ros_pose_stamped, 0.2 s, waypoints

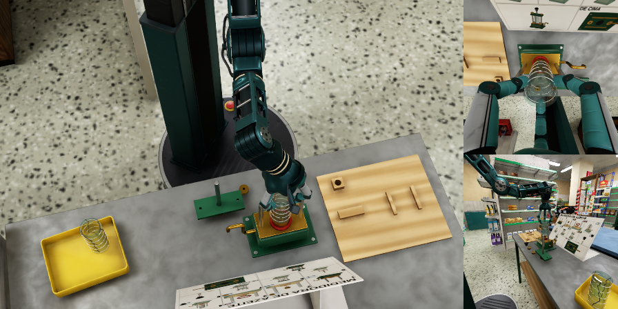R 372 -408 220, 0 0 -100, -99 -15 0, 47, tips 0 -32 152, 28 16 152, -28 16 152. Base. Camera 599 -1050 1668, -23 42 -88, 90 42 -4
pose: {position: {x: 0.3717, y: -0.4078, z: 0.2202}, orientation: {x: 0.757, y: -0.654, z: -0.002, w: 0.001}}
gripper: {position: 0.0473}
thumb: {thumb_x: 0.0000, thumb_y: -0.0321, thumb_z: 0.1522}
index: {index_x: 0.0275, index_y: 0.0159, index_z: 0.1518}
middle: {middle_x: -0.0277, middle_y: 0.0160, middle_z: 0.1518}
base: {forward: 0.0000, left: 0.0000, turn_left: 0.000}

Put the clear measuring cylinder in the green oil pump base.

pose: {position: {x: 0.3726, y: -0.4083, z: 0.2107}, orientation: {x: 0.757, y: -0.654, z: -0.002, w: 0.001}}
gripper: {position: 0.0328}
thumb: {thumb_x: 0.0000, thumb_y: -0.0197, thumb_z: 0.1478}
index: {index_x: 0.0135, index_y: 0.0059, index_z: 0.1458}
middle: {middle_x: -0.0137, middle_y: 0.0060, middle_z: 0.1458}
